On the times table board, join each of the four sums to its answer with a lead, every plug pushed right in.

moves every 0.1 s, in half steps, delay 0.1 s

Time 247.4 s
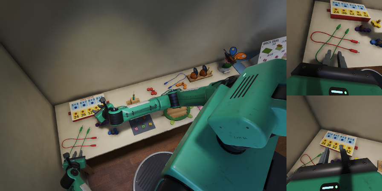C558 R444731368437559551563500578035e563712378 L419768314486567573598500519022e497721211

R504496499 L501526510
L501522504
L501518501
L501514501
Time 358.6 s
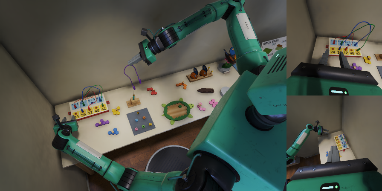C558 R491653390423562485481500598000e611606447 L407731353480559578597500525035e500715267

R396498472
R396498472501504501500
R397498473501504501500
R397500473
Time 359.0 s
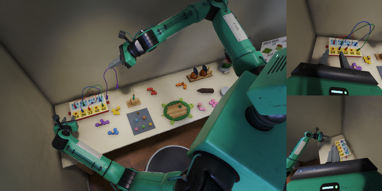C558 R468653384423562486483500598000e589605440 L407731353480559578597500525035e500715267

R399504475500504503500
R403512476
R409522476501504501500
R413530478
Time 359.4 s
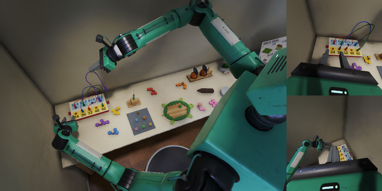C558 R446655378422562488485500599000e570607430 L407731353480559578597500525035e500715267

R416538481500504500500
R420548482e428538439
R424556484501504501500 L503498500
R433558484 L501504504
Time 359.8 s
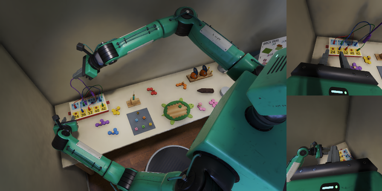C558 R428663373422562490487500599000e554613418 L407731353480559578597500525035e500715267

R444560487 L501512507
R455556493499502501500 L501516510
R462552495499504501500 L501516510
R470544495 L501514510
